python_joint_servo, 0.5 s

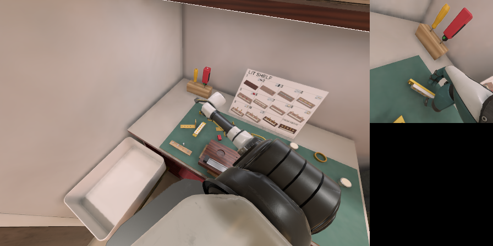R joints 3 39 83 12 -61 49, 435 -556 47, 0 0 -100, 70 -71 0, 35, tips 15 22 124, 24 72 126, 6 72 125, -9 41 66, -21 39 59. Torso joints 416. Base. Head -38 52. Camera 53 -52 711, 48 -38 -79, -61 -79 0
arm.servo_j([0.057, 0.683, 1.446, 0.208, -1.058, 0.848])
arm.gripper.move(0.035)
arm.move_thumb(0.015, 0.022, 0.124)
arm.move_index(0.024, 0.072, 0.126)
arm.move_middle(0.006, 0.072, 0.125)
arm.move_ring(-0.009, 0.041, 0.066)
arm.move_little(-0.021, 0.039, 0.059)
torso.move(0.416)
base.move(0.000, 0.000, 0.000)
head.move(-0.662, 0.907)

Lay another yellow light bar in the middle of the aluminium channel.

arm.servo_j([0.091, 0.662, 1.382, 0.197, -1.024, 0.820])
arm.move_middle(0.006, 0.071, 0.125)
head.move(-0.660, 0.907)
